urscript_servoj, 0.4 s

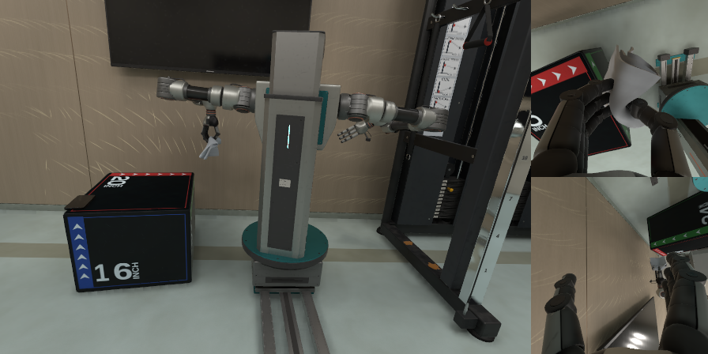R joints 70 77 -84 108 -46 47 18, 504 -247 714, 19 80 -57, -97 23 0, 126, tips 0 -76 145, 23 74 147, 0 74 147, -23 74 147. L joints 69 105 -78 113 -88 80 -81, 330 547 643, 1 0 -100, 0 -100 0, 16, tips 0 16 145, 23 -15 147, 0 -18 147, -23 -14 146. Torso joints 384. Base. Camera -1245 -143 944, 93 20 -29, 22 -97 6
servoj([1.2193, 1.3375, -1.4576, 1.8786, -0.8044, 0.8263, 0.3229]) # right
rq_move(0) # right
set_thumb([0.000, -0.076, 0.145]) # right
set_index([0.023, 0.074, 0.147]) # right
set_middle([0.000, 0.074, 0.147]) # right
set_ring([-0.023, 0.074, 0.147]) # right
servoj([1.2079, 1.8256, -1.3579, 1.9736, -1.5428, 1.4027, -1.4176]) # left
rq_move(223) # left
set_thumb([0.000, 0.016, 0.145]) # left
set_index([0.023, -0.015, 0.147]) # left
set_middle([0.000, -0.018, 0.147]) # left
set_ring([-0.023, -0.014, 0.146]) # left
set_torso([0.384])
set_base([0.000, 0.000, 0.0000])

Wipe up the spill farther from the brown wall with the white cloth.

servoj([1.2194, 1.3378, -1.4575, 1.8787, -0.8040, 0.8274, 0.3223]) # right
set_thumb([0.000, -0.075, 0.145]) # right
servoj([1.2083, 1.8276, -1.3578, 1.9760, -1.5434, 1.4012, -1.4185]) # left
rq_move(253) # left
set_thumb([0.000, 0.014, 0.144]) # left
set_index([0.023, -0.014, 0.146]) # left
set_middle([0.000, -0.015, 0.146]) # left
set_ring([-0.023, -0.014, 0.147]) # left
set_base([0.001, 0.001, -0.2133])
